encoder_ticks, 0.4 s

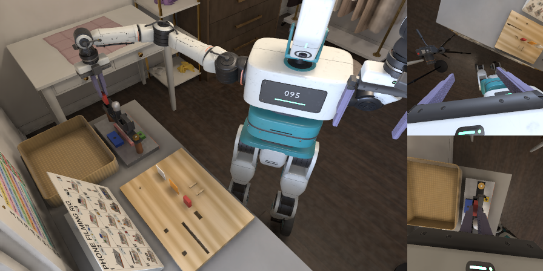R joints 71 112 -68 63 -86 97 -107, 141 -769 254, 0 0 -100, -85 52 0, 13. L joints 162 34 -117 91 147 -108 52, 325 183 536, 0 0 -100, 0 -100 0, 128. Torso joints 391. Base. Camera 915 -40 1052, -63 -22 -75, -32 95 -1
2858,3327,1271,2761,1074,3152,836,13,3886,2430,713,3084,3719,822,2641,128,391,0,0,2048

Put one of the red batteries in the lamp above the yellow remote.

2865,3323,1268,2756,1069,3153,834,9,3886,2428,714,3080,3719,820,2640,128,389,0,0,2048
